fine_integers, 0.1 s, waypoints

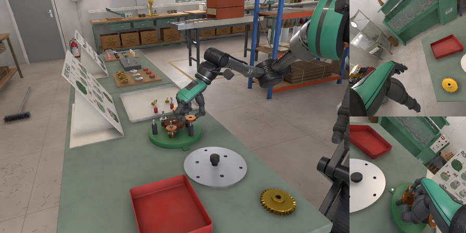R 410 -454 79, 0 0 -100, 96 -29 0, 20, tips 17 23 107, 17 71 107, 6 46 62, -10 42 56, -22 42 51. L 460 1 264, 0 0 -100, -100 0 0, 96, tips 15 12 123, 21 -106 124, 4 -106 125, -13 -107 122, -28 -104 102. Camera 891 87 468, -54 -71 -46, -77 63 -6
41014,-45439,7903,25236,18683,37,1988,1703,2343,10664,1699,7107,10717,605,4554,6242,-1010,4215,5628,-2194,4186,5117,46049,83,26365,22218,-22209,-7,9600,1511,1200,12309,2107,-10570,12422,399,-10625,12528,-1252,-10685,12156,-2814,-10441,10220

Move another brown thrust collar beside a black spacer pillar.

40985,-45581,7656,25338,18548,24,451,1755,3230,10395,1879,6258,10470,607,4557,6233,-1019,4232,5594,-2157,4192,5130,46100,46,26378,22220,-22212,-9,9600,1511,1200,12309,2107,-10570,12422,399,-10625,12528,-1252,-10685,12156,-2814,-10441,10219
